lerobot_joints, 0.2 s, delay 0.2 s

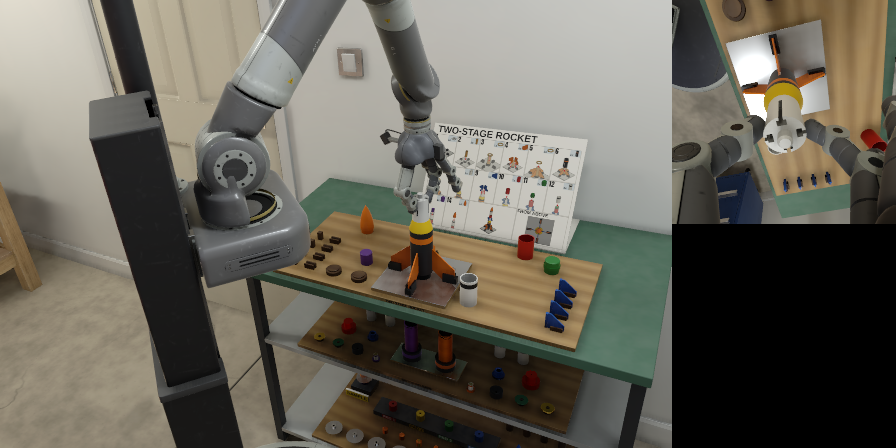R joints 6 32 30 121 -40 39 11, 494 157 241, 2 0 -100, 91 42 2, 35, tips 0 -30 176, 30 101 174, 0 29 178, -30 101 174. Torso joints 907. Base. Camera -65 -970 912, 26 83 -50, 94 -34 -9
{"j1.pos": 6.2, "j2.pos": 32.1, "j3.pos": 30.4, "j4.pos": 120.5, "j5.pos": -39.8, "j6.pos": 38.8, "j7.pos": 10.6, "grip.pos": 23, "thumb_x.pos": 0.0, "thumb_y.pos": -29.9, "thumb_z.pos": 175.5, "index_x.pos": 30.3, "index_y.pos": 100.9, "index_z.pos": 174.1, "middle_x.pos": 0.0, "middle_y.pos": 28.6, "middle_z.pos": 177.8, "ring_x.pos": -30.3, "ring_y.pos": 100.5, "ring_z.pos": 174.0, "t1.pos": 907.0, "forward.pos": 0.0, "left.pos": 0.0, "turn_left.pos": 0.0}

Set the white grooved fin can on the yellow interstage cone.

{"j1.pos": 6.2, "j2.pos": 32.2, "j3.pos": 30.4, "j4.pos": 120.5, "j5.pos": -39.8, "j6.pos": 38.7, "j7.pos": 10.6, "grip.pos": 29, "thumb_x.pos": 0.0, "thumb_y.pos": -35.0, "thumb_z.pos": 175.4, "index_x.pos": 30.3, "index_y.pos": 100.8, "index_z.pos": 174.2, "middle_x.pos": 0.0, "middle_y.pos": 34.3, "middle_z.pos": 178.0, "ring_x.pos": -30.3, "ring_y.pos": 101.4, "ring_z.pos": 173.8, "t1.pos": 906.9, "forward.pos": 0.0, "left.pos": 0.0, "turn_left.pos": 0.0}
